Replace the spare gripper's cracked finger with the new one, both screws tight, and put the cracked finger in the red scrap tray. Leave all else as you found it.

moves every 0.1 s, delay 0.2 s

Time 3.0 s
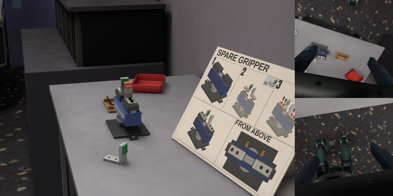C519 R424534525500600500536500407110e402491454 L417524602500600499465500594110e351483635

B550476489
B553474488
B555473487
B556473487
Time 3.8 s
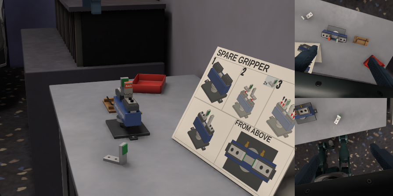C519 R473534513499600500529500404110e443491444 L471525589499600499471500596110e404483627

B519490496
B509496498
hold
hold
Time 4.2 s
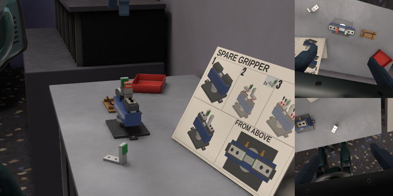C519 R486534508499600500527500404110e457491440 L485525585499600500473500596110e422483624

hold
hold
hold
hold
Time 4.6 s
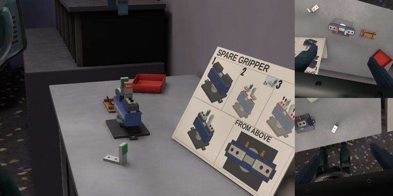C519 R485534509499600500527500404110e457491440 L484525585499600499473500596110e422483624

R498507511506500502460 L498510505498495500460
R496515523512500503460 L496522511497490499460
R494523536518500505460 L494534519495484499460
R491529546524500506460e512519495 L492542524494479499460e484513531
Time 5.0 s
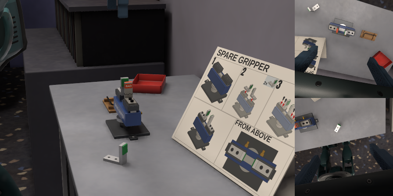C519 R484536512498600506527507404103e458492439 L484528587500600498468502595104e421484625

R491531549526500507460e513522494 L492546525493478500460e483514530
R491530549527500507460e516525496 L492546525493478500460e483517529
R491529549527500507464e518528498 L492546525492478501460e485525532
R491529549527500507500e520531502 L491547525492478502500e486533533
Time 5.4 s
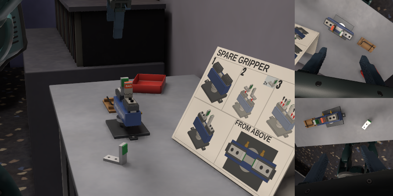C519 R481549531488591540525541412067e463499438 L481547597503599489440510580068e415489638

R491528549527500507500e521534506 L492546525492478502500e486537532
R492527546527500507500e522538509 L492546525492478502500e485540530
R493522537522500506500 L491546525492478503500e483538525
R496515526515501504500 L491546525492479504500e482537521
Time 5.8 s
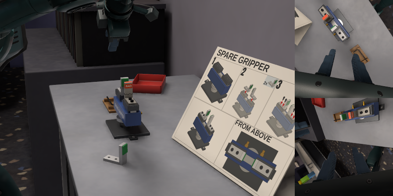C519 R476562553479566572518575436036e472512439 L477567608506597478417517553033e409503652

R498507513508501502500 L492545525492479504500e483536517
R499502504503500500500 L492546525492479505500e482532514
L492545525491479505500e482530511
L492546526491479506500e485527508
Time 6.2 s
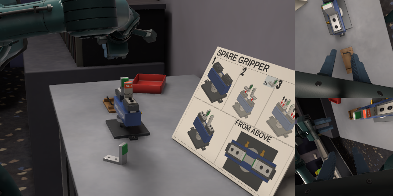C519 R475567562477551583513586451036e478524443 L473588619509594468403516520033e401520662

R500501500 L491546525491479506500
L492544524492480506500
L493536520493484506500
L495526514495489504500e498513501
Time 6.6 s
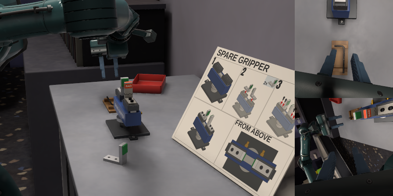C519 R475567562477550583514586451036e478525443 L469609630512590459401507487033e394532666

L498513507498494502500e498509501
L499503502
L500500500500500500500
hold
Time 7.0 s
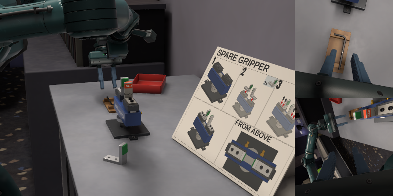C519 R475567562477550583514586452036e478525443 L467618635513588455404500472033e393537667

hold
hold
hold
L500514500
L499528501
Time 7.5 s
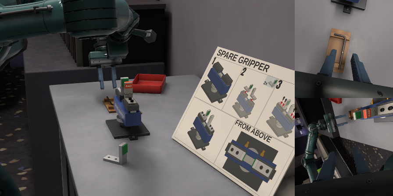C519 R475567562477550583514586451036e478525443 L467618635513588455404500472033e393538667

L500530501
L500523500
L500513499
hold
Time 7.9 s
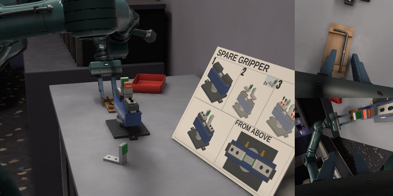C519 R475567562477550583514586451036e478525443 L467627635513588455404500473033e396541666

hold
L500499500500500500467
hold
hold
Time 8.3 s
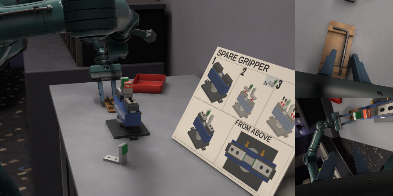C519 R475567562477550583514586451036e478525443 L467631635513588455404500473033e397542666

hold
hold
hold
hold
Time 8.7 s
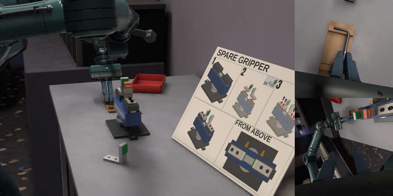C519 R475567562477550583514586451036e478525443 L467630635513588455404500473005e397542666

hold
L500490500
L500479497499500500500
L500469484496500499500
L501464469492500498500
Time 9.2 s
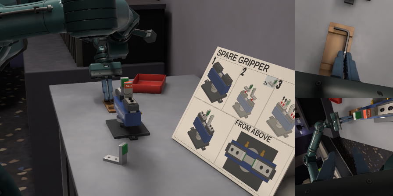C519 R475567562477550583514586451036e478525443 L467627635513588455404500472005e396541666

L502462459490500497500
L502463454489501497500e496493500
L502464453488500497500e499493500
L502464453487500497500e500496500
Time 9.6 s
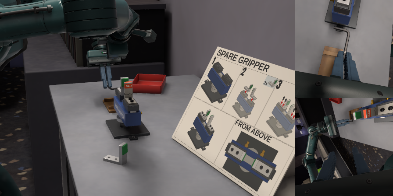C519 R475567562477550583514586451036e478525443 L468612621516582445404500472005e392539667

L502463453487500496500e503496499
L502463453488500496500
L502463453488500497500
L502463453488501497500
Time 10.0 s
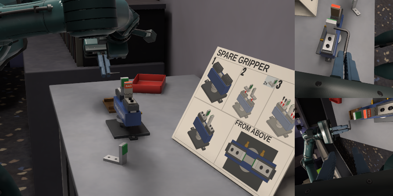C519 R475567562477550583514586451036e478525443 L469597602520571432404500472005e392536667

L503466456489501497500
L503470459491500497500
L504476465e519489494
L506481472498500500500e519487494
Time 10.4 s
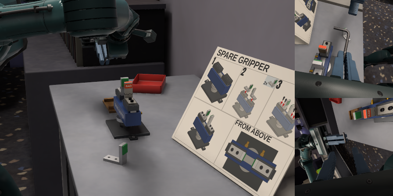C519 R475567562477550583514586451036e478525443 L470580580523556420404500473005e397534666

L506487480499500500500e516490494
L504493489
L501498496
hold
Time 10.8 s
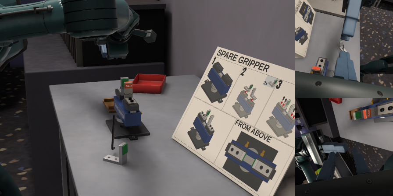C519 R475567562477550583514586451036e478525443 L473572568523554419404500473000e405530663

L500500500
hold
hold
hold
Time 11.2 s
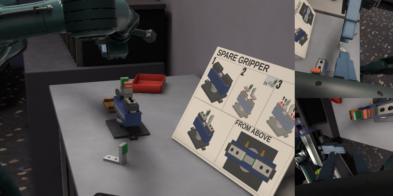C519 R475567562477550583514586451036e478525443 L473572568523554419404500473000e406529663

B500500499
B500500492
B500500479
B499500465
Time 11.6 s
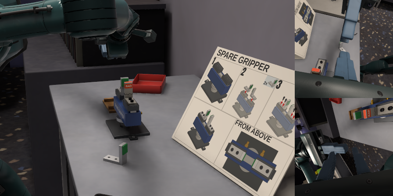C519 R475567562477550583513586451036e478525443 L473572568523554419404500473000e406529663

B499500454
B499500444
B499500436
B499500430
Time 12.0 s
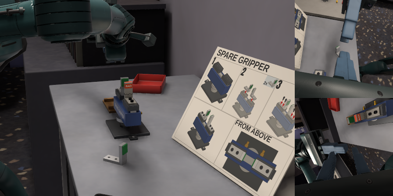C519 R477567551487550585508586450036e469525434 L476572557513554417401500485000e419529660

B499500428
B499500429
B498500432
B498500436
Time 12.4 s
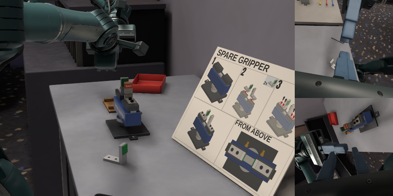C519 R479567530506550586497586450036e446525418 L479572536495554416400500506000e444529649

B499500445
B500501456
B500501468
B499500481
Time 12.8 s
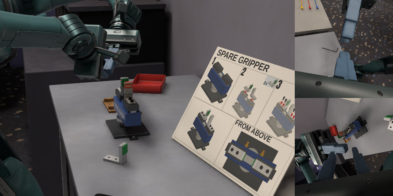C519 R477567514520550584488586451036e422525408 L478572520481554418403500523000e466529635

hold
hold
hold
hold
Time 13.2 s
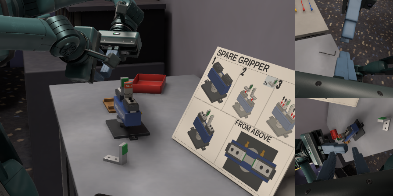C519 R475567508526550582485586452036e413525406 L477572514475554419404500529000e472529630

hold
R495496492 L501509494503504493532
R490491484 L503519487506509485500
R485486474 L505529479509516477500
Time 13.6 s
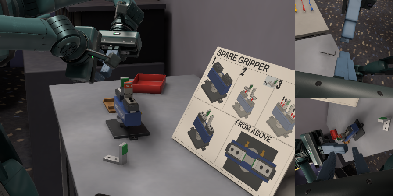C519 R475567508526550582485586452036e414525406 L477573514476554420405502530000e472529630

R481482468 L506537475511521471500
R478481466 L506540474513524471500
R478481466e458504489 L506540474514526472500e517485436
R478481466e459504492 L507540474515528474500e513492433
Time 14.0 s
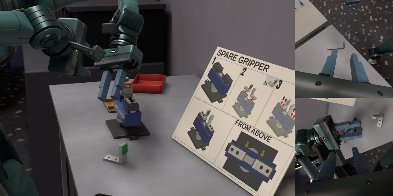C519 R469561498526550582485586452036e401526400 L479585506479571433418525552029e481525614

R479481467 L507539475516530477500e508500433
R483485473 L507539475516531480500e503508434
R488489481 L507539475516532482500e497512432
R495494490 L507538475518533485500e491518432
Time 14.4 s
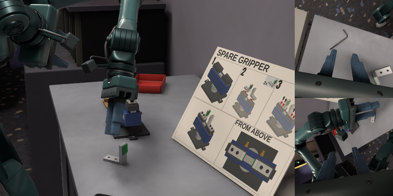C519 R459552481526550582485586452036e382529396 L482605493488592463468532589032e487522585

R499498497 L506536476518533487500
R500500500 L505529480515526491500
L504520487511518495500
L502510494505510497500
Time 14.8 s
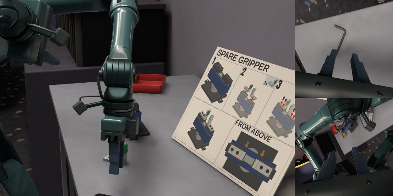C519 R457550477526550582485586452036e377530396 L485621482497600492521508597032e483530555

L500504498501503499500
hold
hold
hold
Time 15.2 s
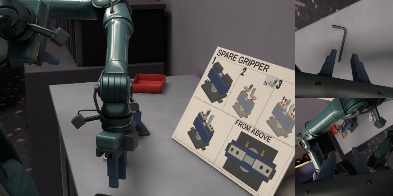C519 R457550477526550582485586452036e377530396 L486625480500600500534500594032e479536546

L502510497500499500500
L503521494500498500500
L501523495
L500518498
L500510500
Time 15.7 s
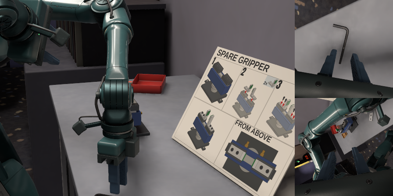C519 R456550478526550582485586452036e377530396 L486628479500600500533500594032e479540544

L500503500
hold
L500500500500500500468
hold
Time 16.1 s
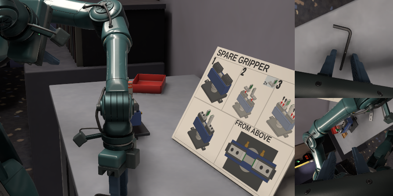C519 R457550477526550582485586452036e377530396 L487635478500600500532500595032e478543543

hold
hold
hold
hold
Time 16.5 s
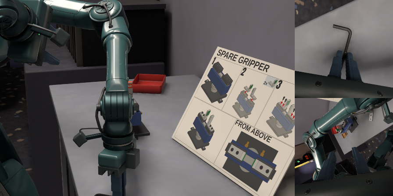C519 R457550477526550583485586452036e377530396 L487635478500600500532500595006e478543543

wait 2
L500491500
L500480502499498500500
L499470511495488502500
L496465522490477505500
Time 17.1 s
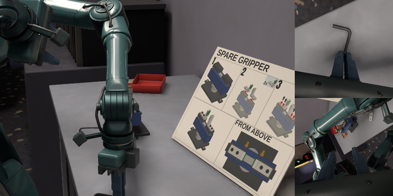C519 R457550477526550583485586452036e377530396 L487633478500600500532500595005e478542543

L494463530486469509500
L493465534485465512500
L493465535486464514500
L493464535487464517500
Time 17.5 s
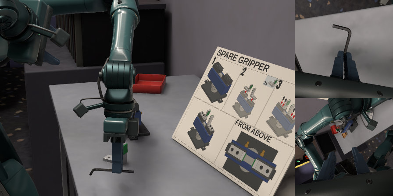C519 R457550477526550583485586452036e377530396 L485619486496599485501515599005e485529560

L494464536487465519500
R501501502 L494464536488466521500
R508504510497500501500 L493464535489468524500
R516508520493500502500 L493464534489469525500
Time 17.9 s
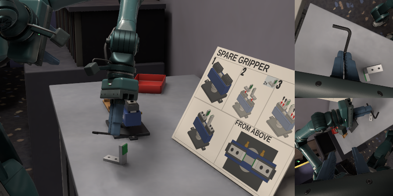C519 R457550477526550583485586452036e377530396 L482605499489592463452527583005e486521591

R525513531489500503500 L494464529490472525500
R530516539487500504500e560468518 L494465520492478522500
R528519539489501504500e557468524 L493470503496487514500
R523521535492501502500 L493476489
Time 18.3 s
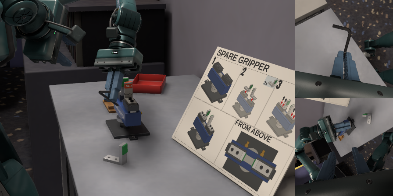C519 R462552484524557579483582446036e390525398 L479589515482579441411514545005e477523620

R516523528495501501500 L494482485
R510522523 L496488488e503489490
R506518518500500500500 L498494494e501493496
R504513513 L500498498499500500500e500498499
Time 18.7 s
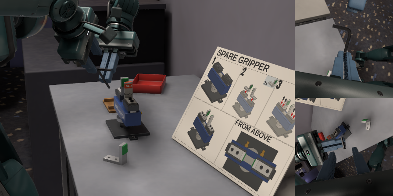C519 R473563502521569569479572434036e412515408 L476575514480572434404500529005e475520622

R502506506
hold
R500500500
hold
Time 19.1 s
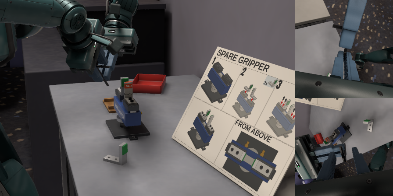C519 R475568508521570569479572434036e418515411 L476574512480572433404500529005e475518621

hold
R499503502501500501500
R498505504501500502464
R498504503
hold
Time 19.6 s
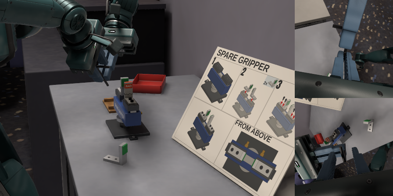C519 R475569508521569569479572434036e418515412 L476574512480572433404500529005e475518621

hold
hold
hold
hold
